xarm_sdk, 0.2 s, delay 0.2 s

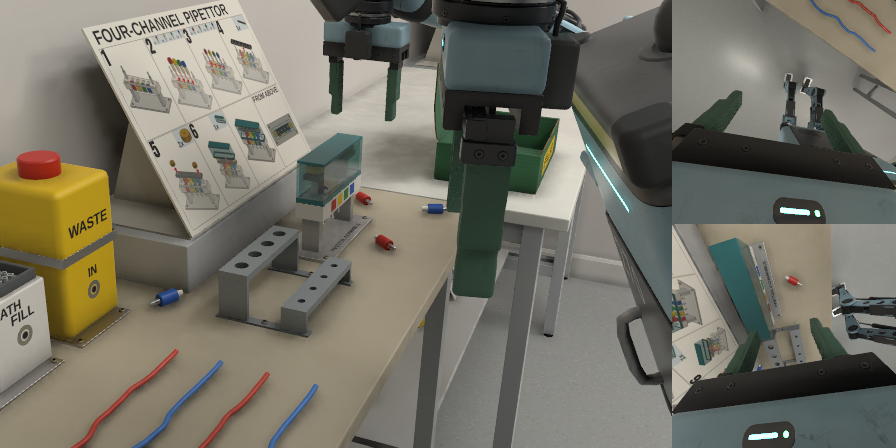R 397 -454 225, 0 -1 -100, -97 26 0, 70. L 291 222 325, 0 0 -100, 0 -100 0, 110. Base. Camera 330 660 502, 8 -92 -38, -99 -10 4
right.set_servo_cartesian([396.9, -454.0, 225.2, 179.8, -0.5, -105.0])
right.set_gripper_position(539)
left.set_servo_cartesian([291.0, 222.0, 325.3, 180.0, -0.1, 0.1])
left.set_gripper_position(850)
base.move(0.0, 0.0, 0.0)

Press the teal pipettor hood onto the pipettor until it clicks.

finish()
